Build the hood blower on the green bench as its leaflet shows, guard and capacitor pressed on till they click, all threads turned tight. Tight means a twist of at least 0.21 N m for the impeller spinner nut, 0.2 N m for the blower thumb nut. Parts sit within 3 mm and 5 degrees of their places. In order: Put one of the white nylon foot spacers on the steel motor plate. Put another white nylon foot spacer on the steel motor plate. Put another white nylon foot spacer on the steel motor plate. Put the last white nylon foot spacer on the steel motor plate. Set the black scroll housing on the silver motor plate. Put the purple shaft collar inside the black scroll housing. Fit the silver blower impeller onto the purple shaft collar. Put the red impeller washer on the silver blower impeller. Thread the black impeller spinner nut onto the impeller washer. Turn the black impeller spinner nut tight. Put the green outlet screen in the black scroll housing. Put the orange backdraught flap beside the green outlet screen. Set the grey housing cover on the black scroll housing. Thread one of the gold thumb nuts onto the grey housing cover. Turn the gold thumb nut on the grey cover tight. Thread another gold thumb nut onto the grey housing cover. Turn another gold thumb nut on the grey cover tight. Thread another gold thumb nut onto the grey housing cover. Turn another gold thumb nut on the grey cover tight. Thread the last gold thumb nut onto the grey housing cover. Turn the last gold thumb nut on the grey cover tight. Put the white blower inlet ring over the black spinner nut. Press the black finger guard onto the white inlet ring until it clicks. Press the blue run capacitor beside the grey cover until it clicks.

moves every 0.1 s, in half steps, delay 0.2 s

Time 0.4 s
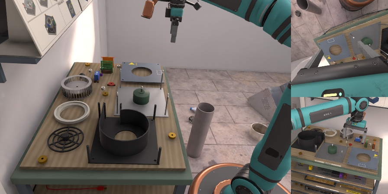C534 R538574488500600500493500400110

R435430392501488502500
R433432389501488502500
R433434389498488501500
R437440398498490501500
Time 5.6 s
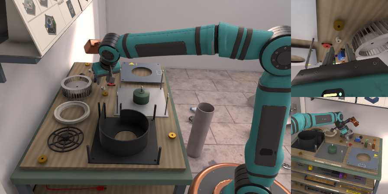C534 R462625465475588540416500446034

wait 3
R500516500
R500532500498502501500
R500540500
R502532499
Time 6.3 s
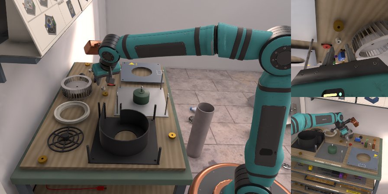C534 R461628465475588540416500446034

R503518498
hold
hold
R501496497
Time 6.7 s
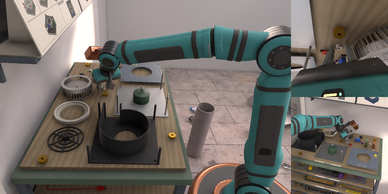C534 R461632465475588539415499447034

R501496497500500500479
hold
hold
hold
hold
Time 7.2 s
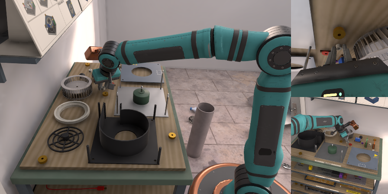C534 R461632465475588539415499447016

R502498499500500500495
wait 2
R505472497
R509442496
R523402495
R537380498501498502500
R549374502
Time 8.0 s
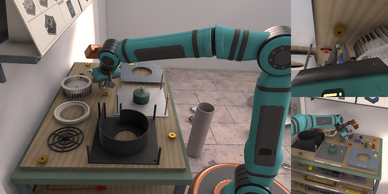C534 R462629465475589539415500447016

R558384508
R565416515
R571448521
R562480519
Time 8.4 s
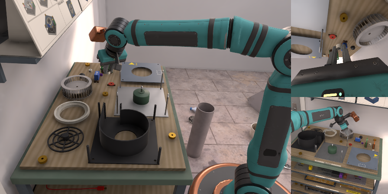C534 R469608465474588539416499446016

R547500515
R527506509
R514504503
hold
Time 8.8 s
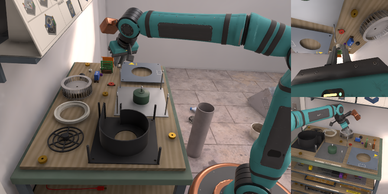C534 R480602468474588539416499446016

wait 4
R501498497
R501502497499500498500
R501506497
R502510499
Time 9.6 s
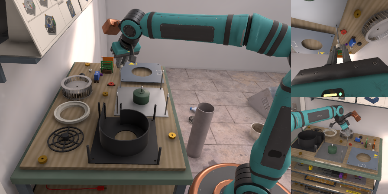C534 R481603469474588539416499446016

R502510499
R502510499
R502508499
R502508499
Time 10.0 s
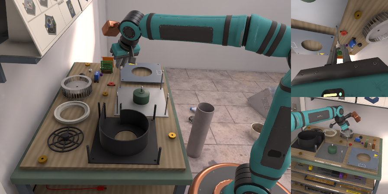C534 R481605469475589539416500446016

R502506496
hold
hold
hold
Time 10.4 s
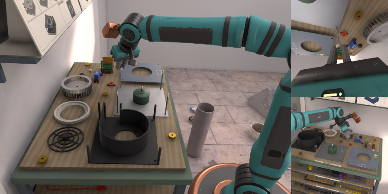C534 R481607469475589539416500446016

R503524498
R503550498
R502576499
R501584497
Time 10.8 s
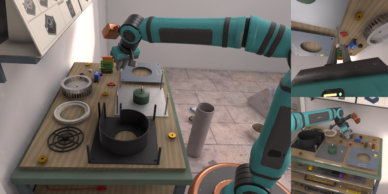C534 R481609469475588539416500446016

R502584496
R503576498
R503558498
R502538499
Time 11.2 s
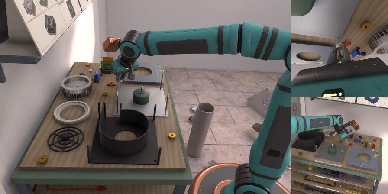C534 R481624469475589539416500446016

R502518499
hold
hold
hold
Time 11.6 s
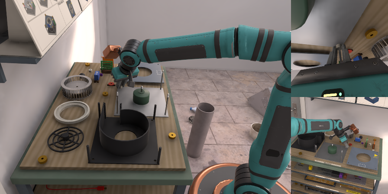C534 R481631469475589539416500446016

R502498496500500500510
hold
hold
hold
hold
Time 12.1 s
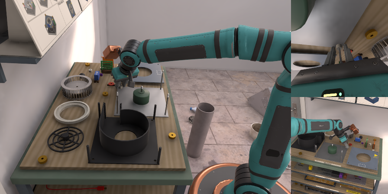C534 R481631469475589539416500446026

hold
R508474490
R513452480
R517436470
R513436465501502502508
R496442460
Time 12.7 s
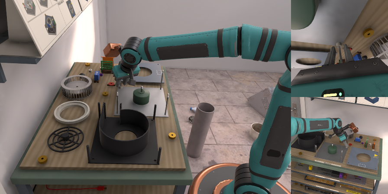C534 R482627467475589539416500446026

R475448457500504504500
R443452468500506512500
R421458489500506522500
R404458531498506534500
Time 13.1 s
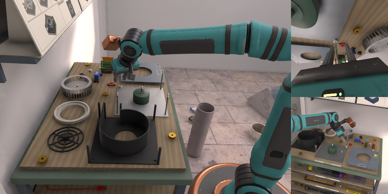C534 R480617460474588540415498448034

R399464568496506545500
R401476597495508551500
R405492614495508548500
R411512620496510538500
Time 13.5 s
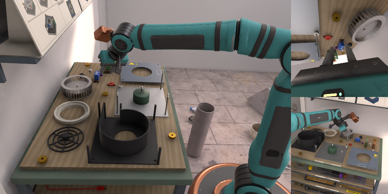C534 R464610466458582540415480451034

R416528621496512524500
R426546617496514498500
R434556612497516473500
R449556597499518451500
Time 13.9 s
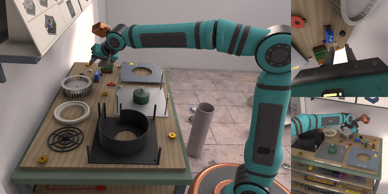C534 R448613486445573540418462458034

R464548580503518441500
R481532555503514446500
R491518534502510458500
R500506514502506477500
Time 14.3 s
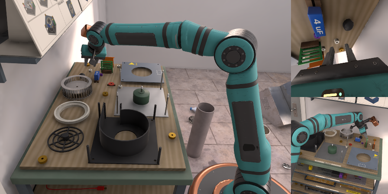C534 R438623503472585544407486467034

hold
hold
R502496499
hold
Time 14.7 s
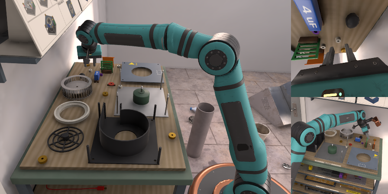C534 R438625507486588545405500470034

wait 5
R501496497
hold
hold
R502514496499500498500
R502532496
R502540496
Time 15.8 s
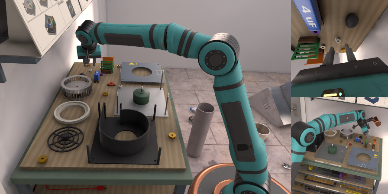C534 R437625507486588545405500470034

R502532496
R502516496
hold
hold
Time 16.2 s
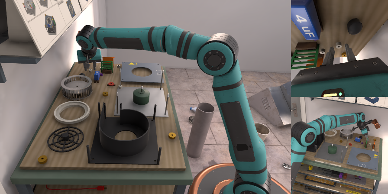C534 R438631506486588545405501470034

hold
R502496499500502500479
hold
hold
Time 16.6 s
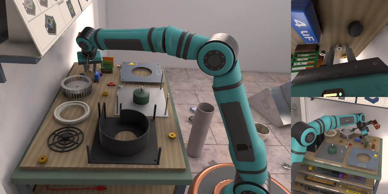C534 R438632506486588545405500470034

hold
hold
R502496496500500500495
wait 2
R502496499
hold
R502488496500498504500
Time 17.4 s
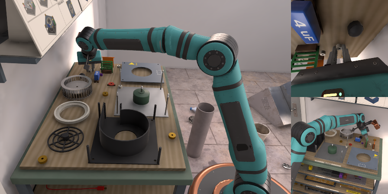C534 R438632506487588545404501471017

R505474490499498510500
R520454475499494520500
R539434458499492532500
R566424443499490539500
R592422436499490539500
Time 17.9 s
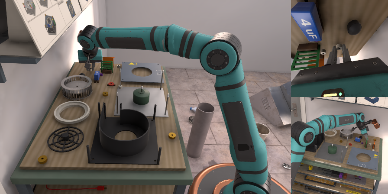C534 R438629505482588544405496470017

R613430439500494529500
R626438445499496517500
R635446451500500504500
R640452455500500493500
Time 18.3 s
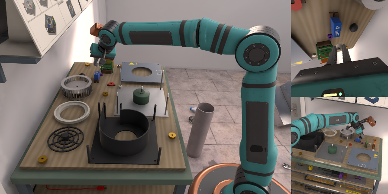C534 R453616495461582542410475464017

R645456456500504486500
R648460457500504478500
R650462456500506474500
R651464457500506471500
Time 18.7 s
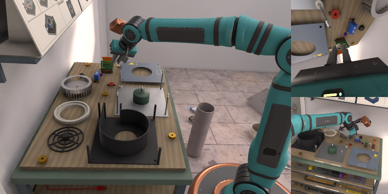C534 R476608487461582543410475464017

R650468456500508471500
R652472454500506474500
R641482457500506478500
R625496462501504483500
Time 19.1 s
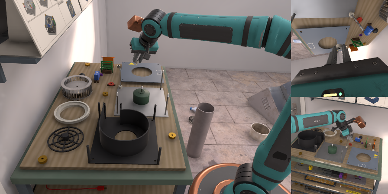C534 R503602479475586544406489467017

R599508472
R567518483
R540516491
R518510495499500498500
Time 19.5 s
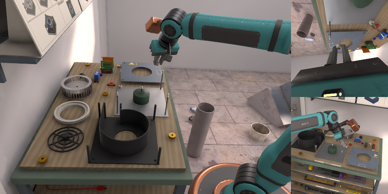C534 R525601472485588545405499470017

hold
hold
hold
hold
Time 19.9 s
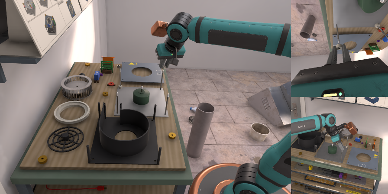C534 R530603471486588545405500470017

hold
hold
hold
hold
R503498501
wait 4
R501502497
R502506496502500499500
R502508496
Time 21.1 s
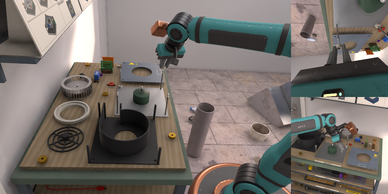C534 R530603471486588544405500470017

R501508497
R502510499
R502510499
R503510501
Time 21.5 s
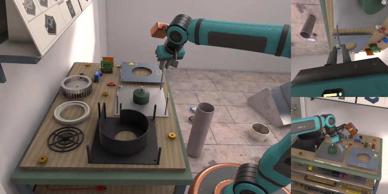C534 R530605471486588545405501470017

R502510499
hold
hold
hold
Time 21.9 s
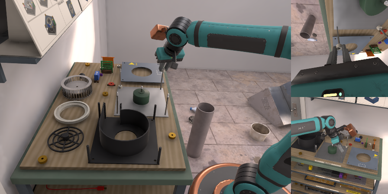C534 R530607471487588545405501470017

R503522498
R503548498
R502574499
R502584499
R502584499
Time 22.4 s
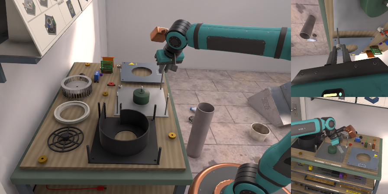C534 R530611471486588545405501470016

R503576498
R503558498
R503538498
R502518499
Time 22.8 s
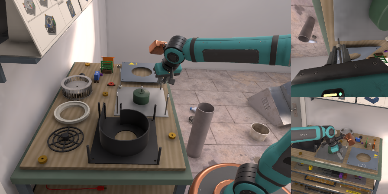C534 R530626471487588545405501470016

R502506499
hold
hold
R502498499500500500510
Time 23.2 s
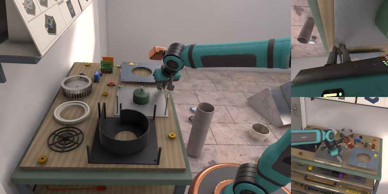C534 R530631471487588545405501470016

hold
hold
hold
hold
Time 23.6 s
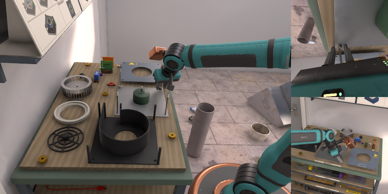C534 R530631471487588545405501470026

hold
R506474487
R508452476
R510438467
R504442466500500500508
R486450467
R464456466
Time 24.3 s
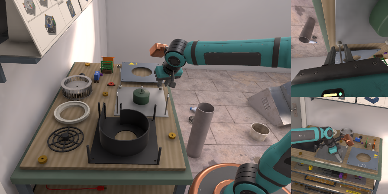C534 R531625467487588545405501470026

R434466483500498500500
R413474509500492500500
R397486547500476500500
R391492578501458502500
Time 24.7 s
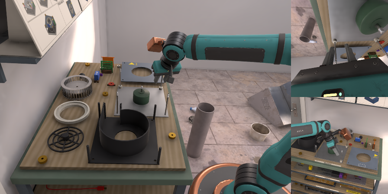C534 R525617462486588545405501470034

R393498600505440504500
R401500612506430506500
R415500615506426506500
R423500614505426508500
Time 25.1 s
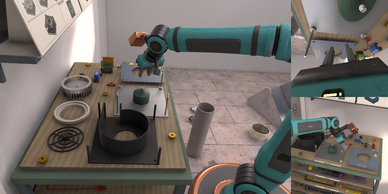C534 R506615473477588542413501450034

R434502612504428509500
R441504612504428509500
R445508614504430509500
R445514617501430509500
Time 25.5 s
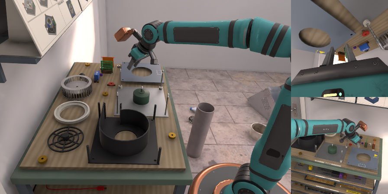C534 R492616493458586529444501417034

R443522611501436509500
R444532593500444507500
R449534564502458506500
R458530539500472504500
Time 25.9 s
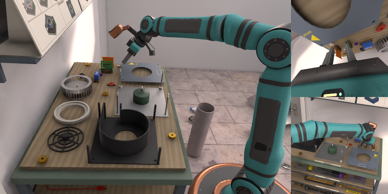C534 R482619513446584509482499402034

R473518520500484504500
R487508506
R496500500
hold
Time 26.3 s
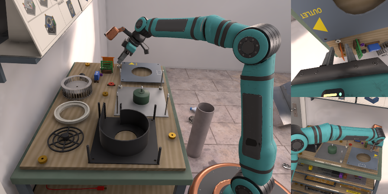C534 R473625523443582498503499400034

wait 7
R502496496
hold
hold
hold
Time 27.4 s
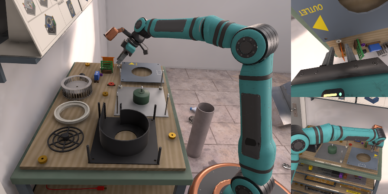C534 R473625523443582497504499400034

R501514497501500490500
R502530496502500482500
R501538497503500479500
R502532499502500482500
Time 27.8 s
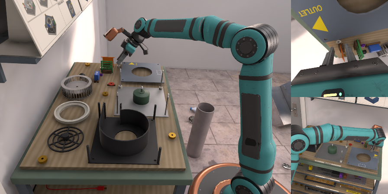C534 R473627523445583497504499400034

hold
R502506496
hold
hold
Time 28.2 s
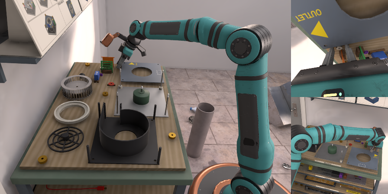C534 R473632523453588498504500400034

hold
R502496499500500500479
hold
hold
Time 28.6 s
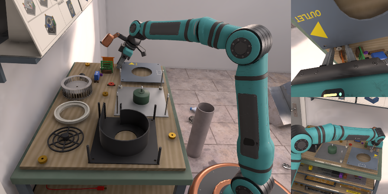C534 R473632523453588498504500400032

hold
hold
R502498499500500500494
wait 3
R504476495
R508454490
R520430475
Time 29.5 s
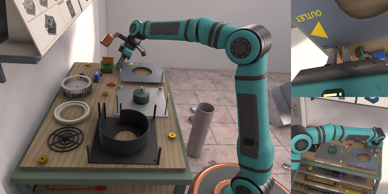C534 R473632523454589498504500400017

R536424456
R553428428
R567434404
R573444388
